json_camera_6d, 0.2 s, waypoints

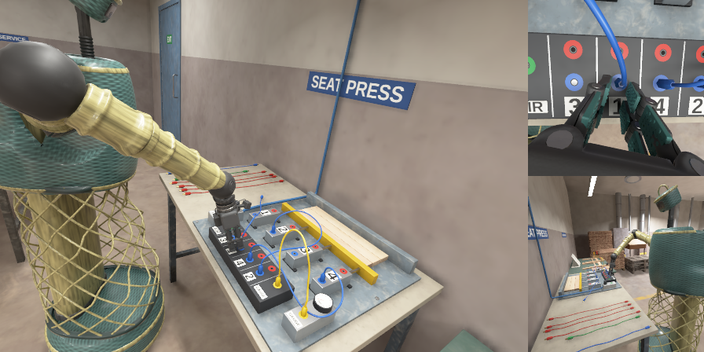R -100 231 901, 13 88 45, 28 40 -87, 24. Base. Camera 649, 12 -92 -38
{"arm": {"position": [-0.100, 0.231, 0.901], "rotation": [0.950, -0.241, 0.198, 0.283, 0.400, -0.872], "gripper": 0.024}, "base": [0.000, 0.000, 0.000]}

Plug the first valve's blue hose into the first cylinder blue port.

{"arm": {"position": [-0.097, 0.208, 0.891], "rotation": [0.949, -0.249, 0.194, 0.283, 0.399, -0.872], "gripper": 0.024}, "base": [0.000, 0.000, 0.000]}
